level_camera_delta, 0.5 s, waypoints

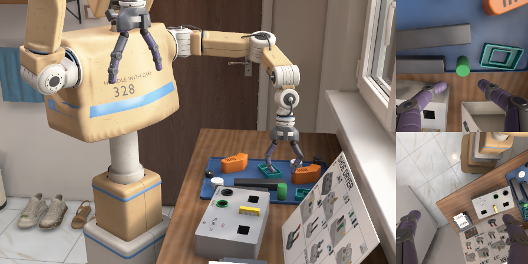R -147 262 1034, 0 100 0, 64 0 77, 126, tips 0 -74 146, 0 74 147. L 275 674 1328, -3 97 -22, 99 1 -10, 49, tips 0 33 146, 0 -32 147. Base. Camera 1626, 0 38 93, 100 1 0

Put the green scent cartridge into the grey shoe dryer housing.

R500500500500500500500 L503505503502499500501t500501501i500499501 B500500500
